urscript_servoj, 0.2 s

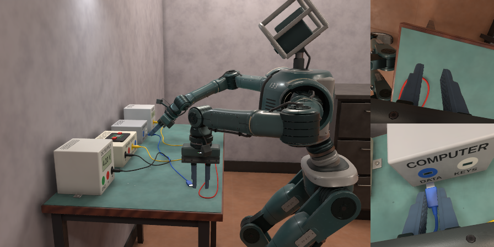R joints 94 51 -111 89 -127 41 62, 644 -298 829, 70 1 -71, 0 -100 -2, 16. L joints 110 80 -113 122 -89 86 132, 359 349 850, 0 0 -100, 100 2 0, 26. Torso joints 287. Base. Camera 286 1344 1280, 12 -96 -24, -99 -12 -1
servoj([1.6379, 0.8905, -1.9396, 1.5605, -2.2204, 0.7103, 1.0767]) # right
rq_move(218) # right
servoj([1.9252, 1.3954, -1.9714, 2.1284, -1.5488, 1.4928, 2.3065]) # left
rq_move(195) # left
set_torso([0.287])
set_base([0.000, 0.000, 0.0000])

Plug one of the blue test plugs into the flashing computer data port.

rq_move(255) # right
servoj([1.9251, 1.3987, -1.9713, 2.1309, -1.5548, 1.4976, 2.3035]) # left
set_base([0.000, 0.000, 0.0001])
